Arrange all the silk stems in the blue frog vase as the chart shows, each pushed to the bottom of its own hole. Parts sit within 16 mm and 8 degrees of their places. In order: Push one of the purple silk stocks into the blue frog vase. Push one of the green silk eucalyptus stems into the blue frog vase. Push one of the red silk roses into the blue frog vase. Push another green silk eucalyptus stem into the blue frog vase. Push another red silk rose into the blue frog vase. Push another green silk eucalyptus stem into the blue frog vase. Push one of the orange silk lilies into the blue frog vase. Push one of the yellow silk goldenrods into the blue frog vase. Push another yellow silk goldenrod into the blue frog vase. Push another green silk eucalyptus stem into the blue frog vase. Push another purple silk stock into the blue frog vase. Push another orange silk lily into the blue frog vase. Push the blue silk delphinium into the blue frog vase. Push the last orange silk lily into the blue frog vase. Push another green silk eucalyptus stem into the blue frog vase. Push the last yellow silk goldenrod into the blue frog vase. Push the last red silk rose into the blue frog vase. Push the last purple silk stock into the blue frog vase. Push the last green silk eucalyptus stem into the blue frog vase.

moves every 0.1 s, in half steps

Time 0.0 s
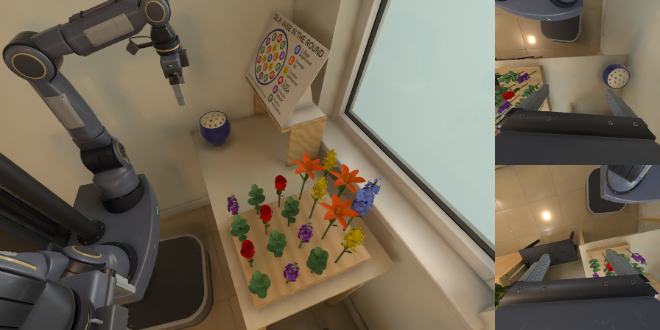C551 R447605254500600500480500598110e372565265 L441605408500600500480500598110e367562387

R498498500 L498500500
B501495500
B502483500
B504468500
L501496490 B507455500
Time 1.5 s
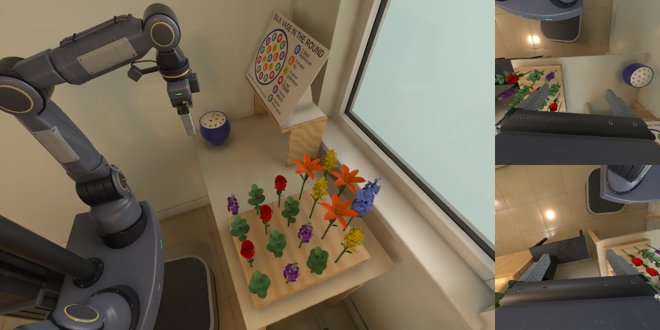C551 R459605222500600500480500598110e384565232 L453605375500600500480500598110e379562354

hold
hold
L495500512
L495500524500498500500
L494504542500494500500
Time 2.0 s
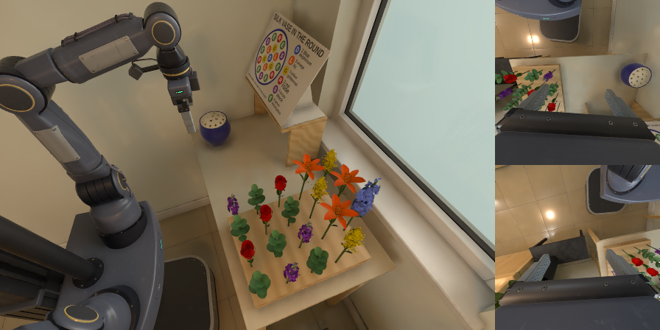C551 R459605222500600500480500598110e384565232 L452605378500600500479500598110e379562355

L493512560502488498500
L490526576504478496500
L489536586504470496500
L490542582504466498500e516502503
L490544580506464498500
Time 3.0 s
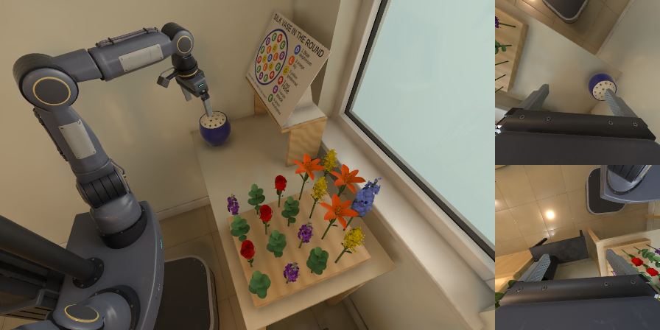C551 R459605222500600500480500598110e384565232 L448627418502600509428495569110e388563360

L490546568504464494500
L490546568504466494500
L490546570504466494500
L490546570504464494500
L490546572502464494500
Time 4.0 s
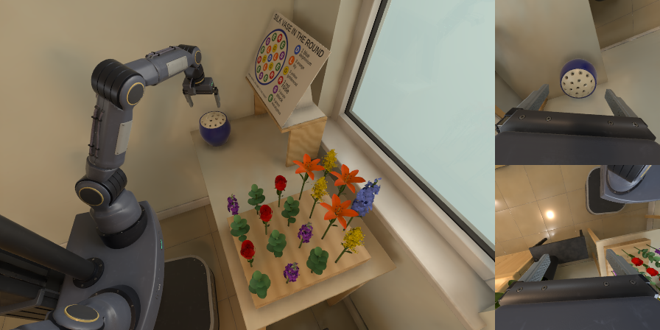C551 R459605222500600500480500598110e384565232 L443654458504599514400502509110e415576376

L488552573500466492500
L490554574499466490500
L490556574499466490500
L490556572499468490500
L492550566498472492500
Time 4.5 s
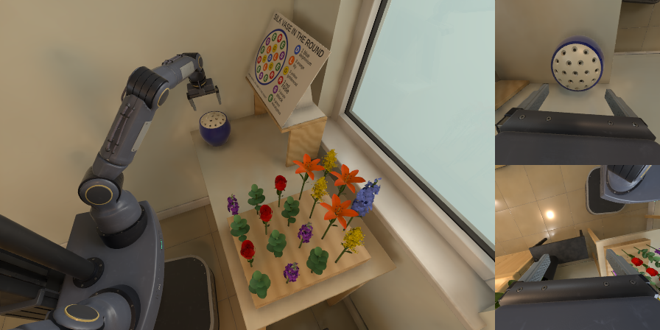C551 R459605222500600500480500598110e384565232 L441670478507599514403510478110e423590393

L493540554498476492500
L494532542500482494500
L496520528500490496500
L497510516500494498500
L500504506
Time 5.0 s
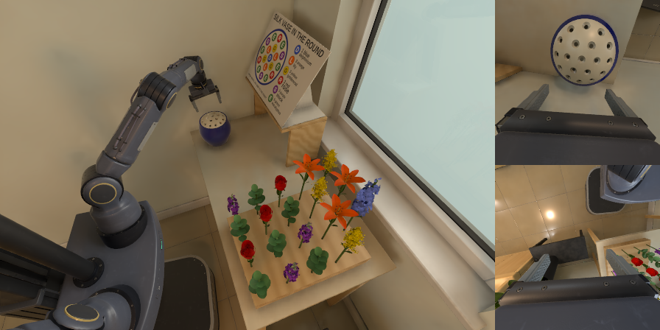C551 R459605222500600500480500598110e384565232 L440677487508599514407513466110e424600403

hold
hold
L498496498
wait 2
L496496498
L496496496
hold
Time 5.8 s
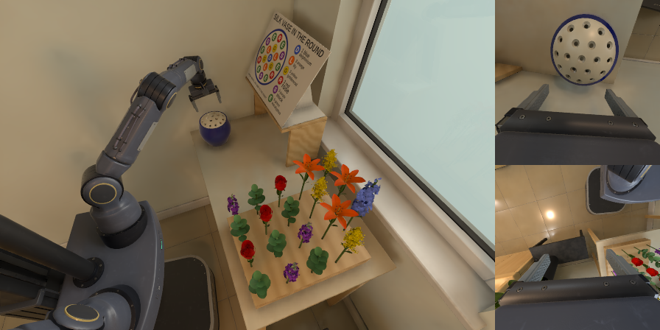C551 R459605222500600500480500598110e384565232 L440676487508599514407513466110e423600403

hold
hold
L498500504
L496504508500500498500
L491514514e503516510
L491522518
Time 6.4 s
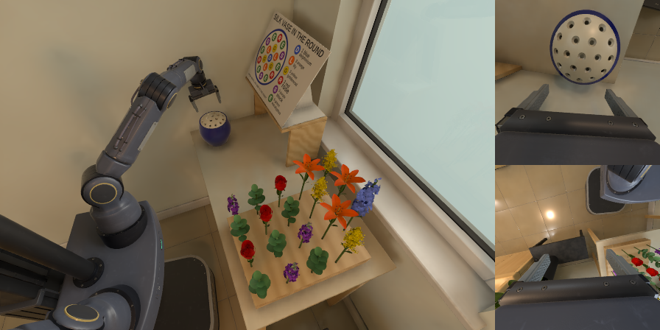C551 R459605222500600500480500598110e384565232 L439678489509599514407514466110e424602405

L493530514
L493534510
L496536504502500500500
L498536502
L500536498
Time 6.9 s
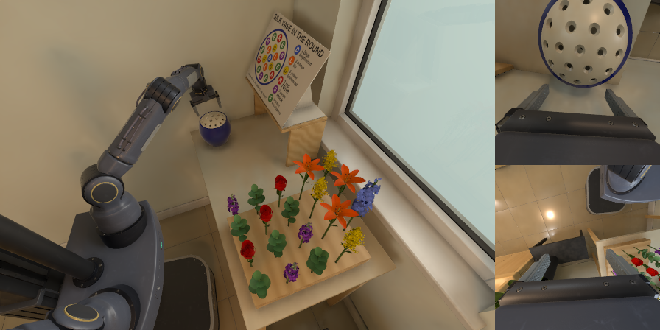C551 R459605222500600500480500598110e384565232 L438688491509599515407514466110e424607408

L498538498
L498536498
L498536498
L498532498
L498524500
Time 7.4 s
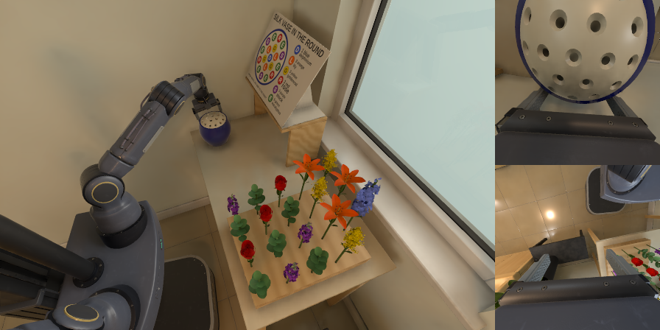C551 R459605222500600500480500598110e384565232 L438698491509599515407513466110e426611410

L498514500
L500508498
L500504494
L500500492
L503496488
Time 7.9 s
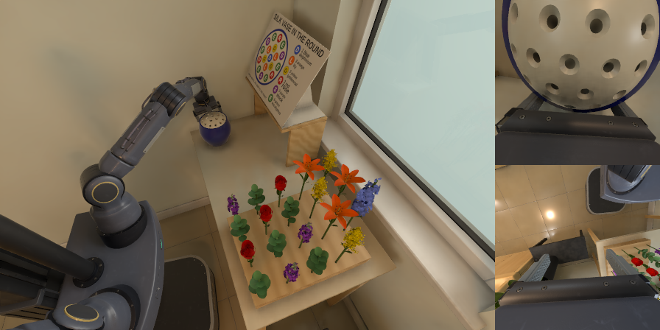C551 R459605222500600500480500598110e384565232 L438701491509599515407514466110e426612410

L505496482
L505498478
L505498474
L508498468
L510498468
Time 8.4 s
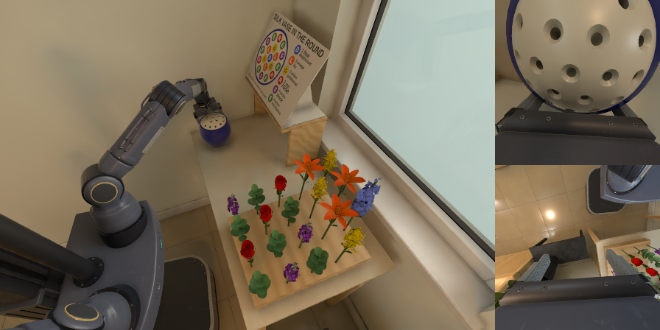C551 R459605222500600500480500598110e384565232 L439701486509598516407514465110e428609407

L512498471e513494483
L509498472
L510498470
L510498470
L509498474
